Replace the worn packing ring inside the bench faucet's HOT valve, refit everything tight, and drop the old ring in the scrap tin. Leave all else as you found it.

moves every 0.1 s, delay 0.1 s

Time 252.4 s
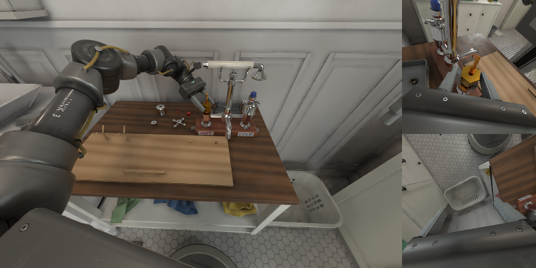C544 R614550312500600500404499527110e620483250 L506583381567553448439500421051e423533349 E516544

L499499502500454500500e417517481
L499498503500450500500
L500497503500447499500
L500498503500446499500
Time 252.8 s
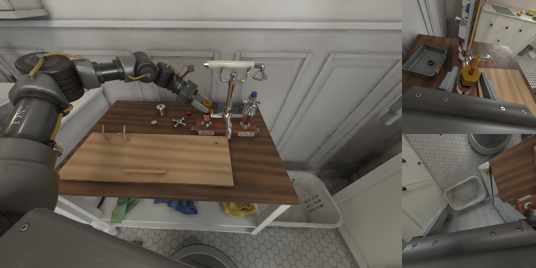C544 R614549312500600500404500527110e620483250 L507583382584554488486500401051e401538344 E516544

L499500503500447500500
L498500503500446501500e520480506
L498499503501449501500
L499498502502457500500
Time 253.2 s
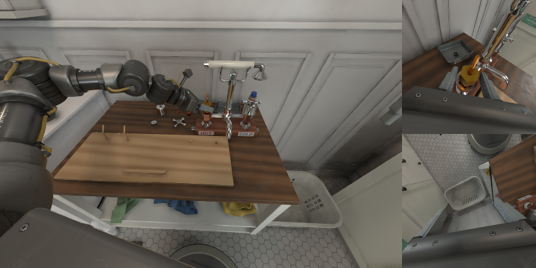C544 R614549312500600500404500527110e620482250 L506583383567554551561499421051e400533343 E516544

L499499502502464500500
L499499503501468500500
L499499503501472501470e586454496
L499498502501480501500
